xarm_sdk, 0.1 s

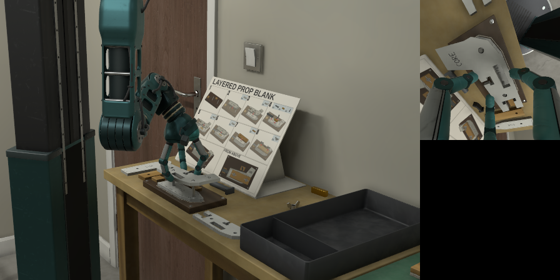R 143 224 78, 6 9 -99, -99 9 -5, 61, tips 0 -34 153, 42 24 153, -29 17 153. Base. Camera 640 -1246 607, -27 92 -27, 96 28 1
arm.set_servo_cartesian([143.0, 224.5, 77.7, -176.9, 5.7, -94.9])
arm.set_gripper_position(349)
arm.move_thumb(0.0, -33.7, 153.2)
arm.move_index(41.8, 24.1, 152.5)
arm.move_middle(-29.4, 16.9, 153.4)
base.move(0.0, 0.0, 0.0)

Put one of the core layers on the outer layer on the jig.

arm.set_servo_cartesian([142.8, 224.3, 73.6, -177.7, 4.9, -94.9])
arm.set_gripper_position(263)
arm.move_thumb(0.0, -31.6, 152.4)
arm.move_index(27.8, 15.7, 149.7)
arm.move_middle(-25.7, 15.1, 152.6)
